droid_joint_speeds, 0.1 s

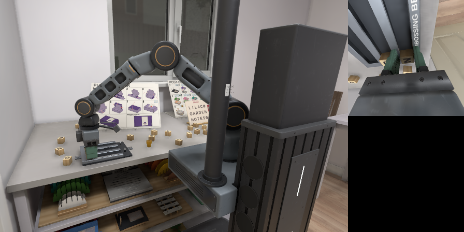R joints -62 45 84 1 50 151, 306 473 774, 0 1 -100, -100 -1 0, 35. Torso joints 388. Base. Camera -454 525 1119, 85 -47 -26, -48 -88 3

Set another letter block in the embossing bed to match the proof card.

[0.03, -0.11, 0.00, 0.00, 0.11, -0.03, 0.63, 0.000, 0.000, 0.000, 0.00]
